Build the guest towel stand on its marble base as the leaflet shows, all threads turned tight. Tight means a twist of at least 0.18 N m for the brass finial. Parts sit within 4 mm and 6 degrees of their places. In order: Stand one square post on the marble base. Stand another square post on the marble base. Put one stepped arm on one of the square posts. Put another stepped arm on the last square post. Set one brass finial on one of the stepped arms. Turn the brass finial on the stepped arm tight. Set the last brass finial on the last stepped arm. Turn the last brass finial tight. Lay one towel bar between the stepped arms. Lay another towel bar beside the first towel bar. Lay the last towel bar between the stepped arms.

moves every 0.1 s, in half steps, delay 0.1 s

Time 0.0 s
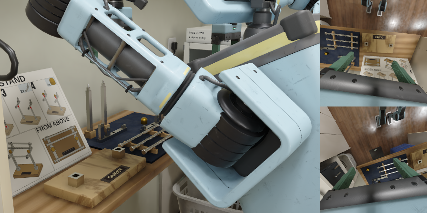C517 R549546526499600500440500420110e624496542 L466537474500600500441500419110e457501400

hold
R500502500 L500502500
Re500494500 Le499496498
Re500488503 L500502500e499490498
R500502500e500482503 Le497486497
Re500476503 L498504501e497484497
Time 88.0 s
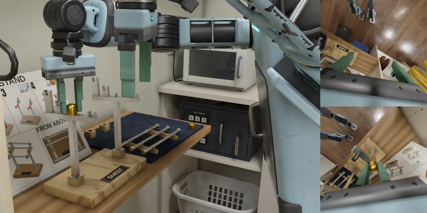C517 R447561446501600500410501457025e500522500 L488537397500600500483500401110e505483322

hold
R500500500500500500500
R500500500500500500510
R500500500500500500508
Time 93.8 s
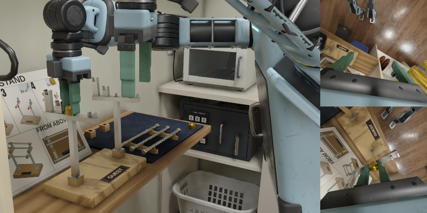C517 R446561446501600500564499423025e499520501 L488537397500600500483500401110e505483322

R502500499502602499500
R500500500502602499500e500502500
R500502500502602499500
R500502500500602500500
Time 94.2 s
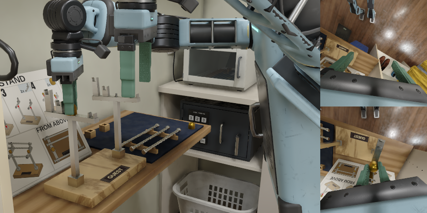C517 R447561446501600500493500400025e499521500 L488537397500600500483500401110e505483322

R500502500500604500500
R500502500502604499500e502504499
R500502500502602499500
R500502500502596499500
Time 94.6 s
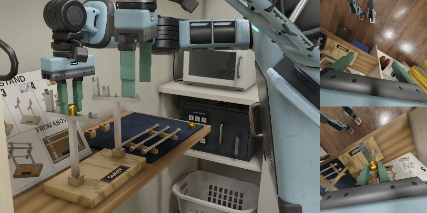C517 R447561446501600500425501434025e499523500 L488537397500600500483500401110e505483322

R500502500500560500500
R500502500500520500500
hold
hold
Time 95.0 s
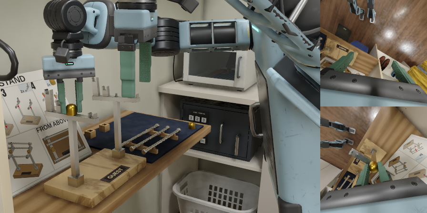C517 R447561446501600500406501465025e500524500 L488537397500600500483500401110e505483322

R500500500500500500510
R500500500500500500508
hold
R500500500
R500484500500492500500
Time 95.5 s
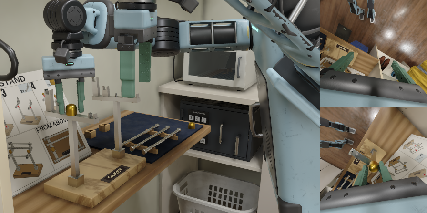C517 R447561446501600500406501465033e500524500 L488537397500600500483500401110e505483322

R499456498500476500500
R499450498498450501500
R500474500498422501500e500476500
R500494503498406501500e500486503
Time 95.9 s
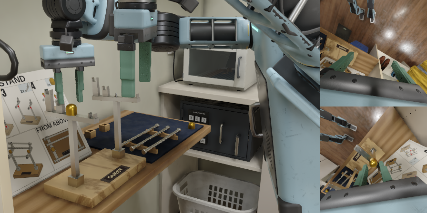C517 R447554446501600499415500448033e499520499 L488537397500600500483500401110e505483322

R498500501498400501500
R500502500498398501500
R502502499498400501500
R500500500500398500500
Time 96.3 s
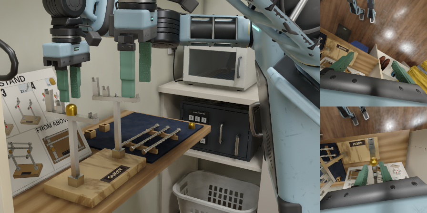C517 R446554446501600499472499404033e500518499 L488537397500600500483500401110e505483322

R500500500500398500500e500490500
R500500500498400501500
R500500500498400501500
R500498500498398501500
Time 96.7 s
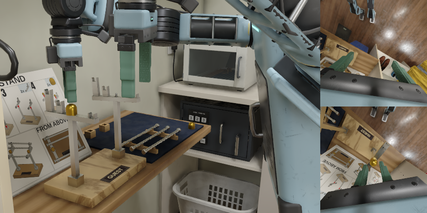C517 R447554446501600499546499411033e499517500 L488537397500600500483500401110e505483322

R500500500498398501500
R500500500498398501500
R500500500498400501500e501490502
R500500500498400501500
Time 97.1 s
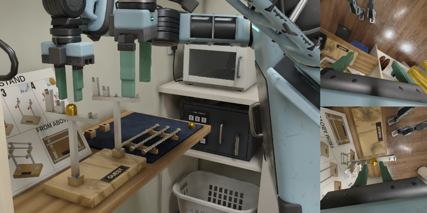C517 R447554446501600499595499468033e499517500 L488537397500600500483500401110e505483322

R500500500498400501500
R500518500498414501500
R500544500500438500500
R500550500500464500500
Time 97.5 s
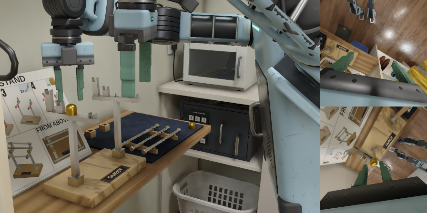C517 R447555446501600499592499538033e500516500 L488537397500600500483500401110e505483322

R502526499500484500500
hold
hold
R500500500500502500467
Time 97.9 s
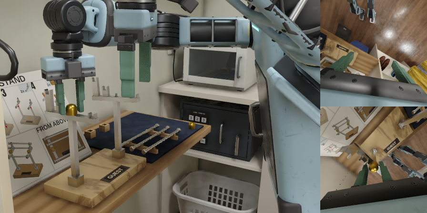C517 R447561446501600500585499553033e500520501 L488537397500600500483500401110e505483322

hold
hold
hold
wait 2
R498500501500540500500
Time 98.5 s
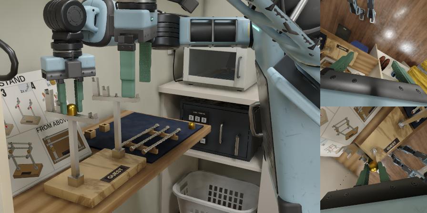C517 R447561446501600500585499553025e500520500 L488537397500600500483500401110e505483322

R498500501500580500500e498498504
R500500500502594499500
R500500500502594499500
R500500500502594499500
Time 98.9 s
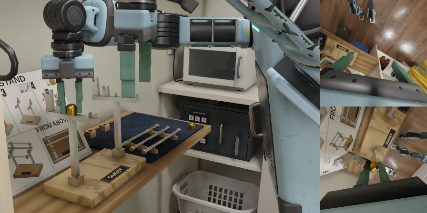C517 R447561446502600499600499508025e500520501 L488537397500600500483500401110e505483322

R500500500502594499500
R500500500502596499500e500500500
R500500500502596499500
R500500500502596499500
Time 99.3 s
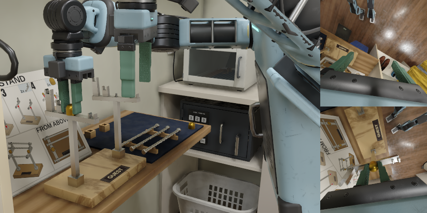C517 R447561446501600499581498441025e500521501 L488537397500600500483500401110e505483322

R500500500502594499500
R500500500502596499500
R500500500502596499500e500500500
R500500500502596499500
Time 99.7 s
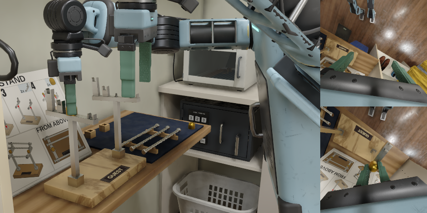C517 R447561446501600499522499402025e500522500 L488537397500600500483500401110e505483322

R500500500502594499500
R500500500502582499500
R498500501500570500500
R500500500500556500500
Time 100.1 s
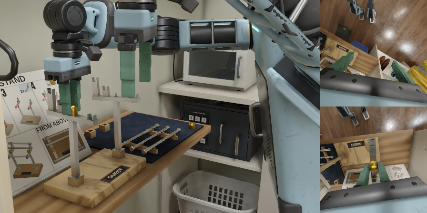C517 R447561446501600500457500410025e500523500 L488537397500600500483500401110e505483322

R500500500500544500500
R500500500500532500500
R500500500500522500500
R500500500500512500500
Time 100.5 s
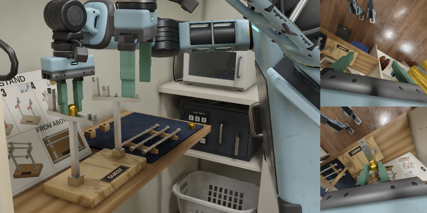C517 R447561446501600499429500429026e500524500 L488537397500600500483500401110e505483322

hold
hold
R500500500500492500500e500492500
R500500500500484500510e500490500
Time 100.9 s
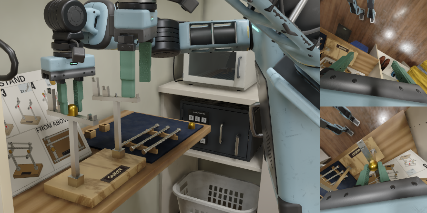C517 R447561446501600499426500433025e500524500 L488537397500600500483500401110e505483322

R500500500500486500509
hold
hold
hold
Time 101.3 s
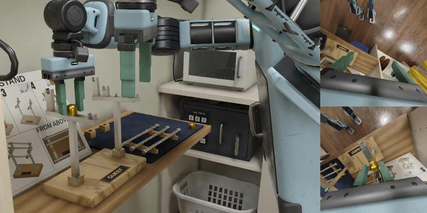C517 R447561446501600499432500427034e500523500 L488537397500600500483500401110e505483322

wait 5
R500492500
R500478500
R503456503500496500500
R507442512500492500500e499460514
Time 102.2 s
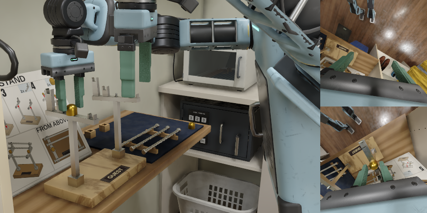C517 R447558446501600499432500427034e500522500 L488537397500600500483500401110e505483322

R528454544500484500500e504458564
R551480577500478500508e515468612
R562494594499476498500e526474626
R565496594499476498500e535480619
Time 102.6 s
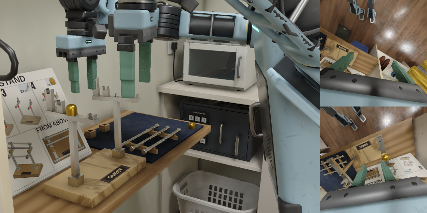C517 R454550458500600500442500419042e501514513 L488537397500600500483500401110e505483322

R566498593499476498500e542492611
R564498590500476500500
R564500593502474499500
R562502594500474497500
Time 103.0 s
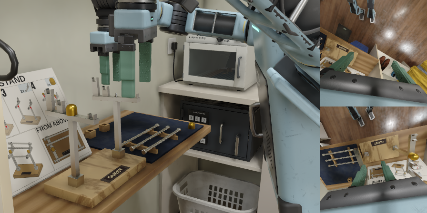C517 R468550478500600499458500409042e510512537 L488537397500600500483500401110e505483322

R562506594499476498500
R564512593500474500500
R562518591502474499500
R561524590502476499500e585512572
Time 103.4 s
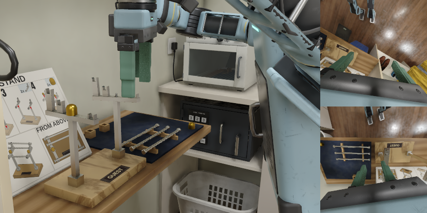C517 R481551498500600500476500403042e524515557 L488537397500600500483500401110e505483322

R561532590500476500500e592512567
R560536588500474500500e595514559
R560542585500474497500
R557544582500474500500
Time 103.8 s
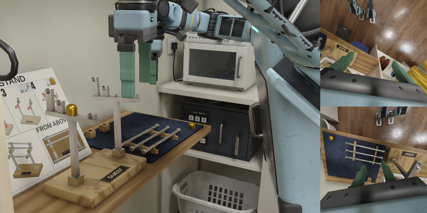C517 R495559518500600500495500400042e544519571 L488537397500600500483500401110e505483322

R555552579500476500500
R554558578500476500500
R551560577500476500500
R551558577502476499500
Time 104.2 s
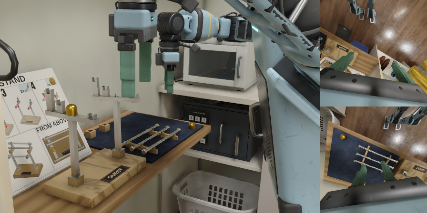C517 R506571535501600499514499401042e567521579 L488537397500600500483500401110e505483322

R552560576503476500500
R552560576501476502500
R552560576500476500500
R554560578500476500500
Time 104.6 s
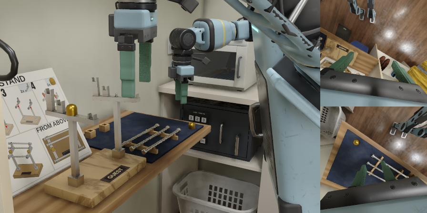C517 R518584552500600500531500405042e587520581 L488537397500600500483500401110e505483322

R552560576500474500500
R547558573501476502500
R532554549501484502500
R515546521500490500500
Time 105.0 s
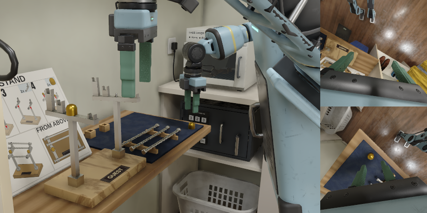C517 R528597568500600500547500412042e599516579 L488537397500600500483500401110e505483322

R504530505
R500514500
R499504498
hold
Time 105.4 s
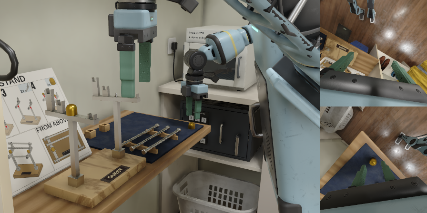C517 R529603569500600500550500414042e599517579 L488537397500600500483500401110e505483322

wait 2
R497506500
R498514501
R497528503
R497538503503498500500
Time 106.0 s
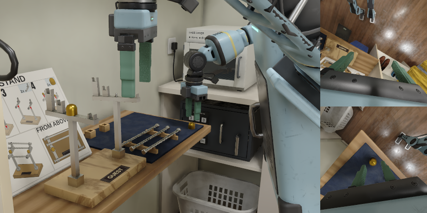C517 R529604569500600500550500414042e598517579 L488537397500600500483500401110e505483322

R498536501
R501526502500500500500
R500516500
R500510500
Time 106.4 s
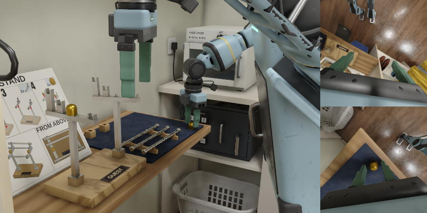C517 R528611569500600501551500414042e595519580 L488537397500600500483500401110e505483322

R500504500
hold
R500500500500500500460
R500500500500500500460
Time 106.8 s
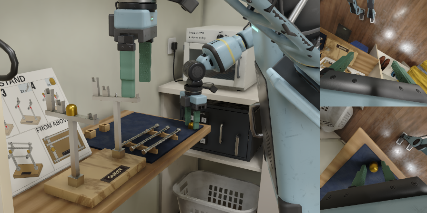C517 R528613569500600500551500414042e595520580 L488537397500600500483500401110e505483322

R500500500500500500464
hold
hold
hold
R500490500
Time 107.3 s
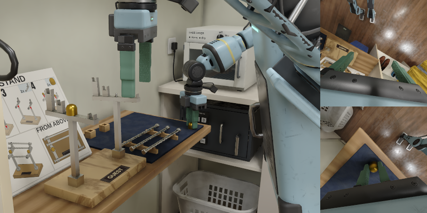C517 R528613569500600500551500414025e595520580 L488537397500600500483500401110e505483322

R497478497500496500500
R489456486500478500500
R479440471500458500500
R461436449499442498500
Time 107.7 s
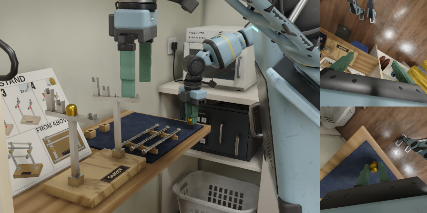C517 R527606567500600501560500420025e596519580 L488537397500600500483500401110e505483322

R446440431497432500500
R441444422497428500500
R442444423500428500500
R442444423500430500500e422514500
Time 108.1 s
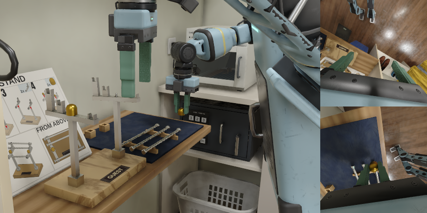C517 R516593552500600500592500460025e588521581 L488537397500600500483500401110e505483322

R442444423497430500500
R439444423497430500500
R442446423497430500500
R442444423497428500500
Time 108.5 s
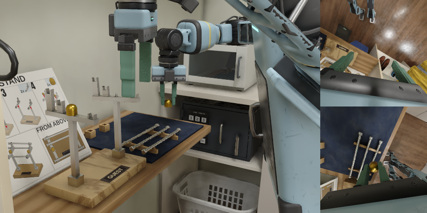C517 R503580536501600499599499513025e570524580 L488537397500600500483500401110e505483322

R442444423498428501500
R441444422498428501500
R442444423497430500500e405482457
R439442423497430500500
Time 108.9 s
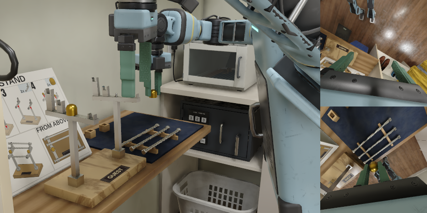C517 R491568519502600499578499563025e548524573 L488537397500600500483500401110e505483322

R440442425498430501500
R442444423498428501500
R442444423498428501500e424470433
R442446423497428500500e433450431
